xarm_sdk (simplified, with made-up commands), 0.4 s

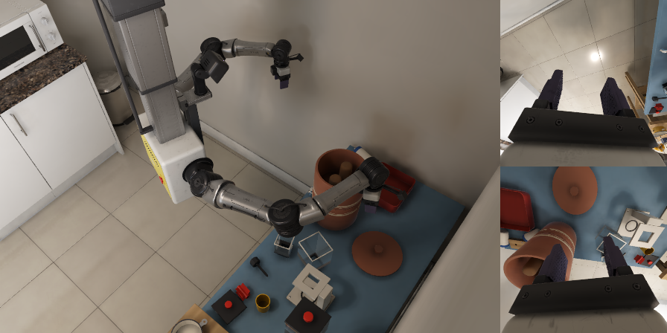R 510 -625 1118, 9 -11 -99, -77 -64 0, 58. L 604 139 1084, 0 1 -100, -19 -98 -1, 61. Base. Camera -240 -1193 2432, 27 56 -78, 87 -49 -5
right.set_servo_cartesian([510.3, -625.4, 1117.7, 179.9, -7.9, -50.0])
right.set_gripper_position(527)
left.set_servo_cartesian([604.4, 139.2, 1083.8, -179.7, 0.0, -11.2])
left.set_gripper_position(552)
base.move(0.0, 0.0, 0.0)

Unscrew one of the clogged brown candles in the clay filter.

right.set_servo_cartesian([511.2, -625.4, 1118.6, 180.0, -8.0, -50.0])
left.set_servo_cartesian([605.1, 138.7, 1084.1, -179.7, 0.0, -11.2])
base.move(22.6, 8.7, -8.4)
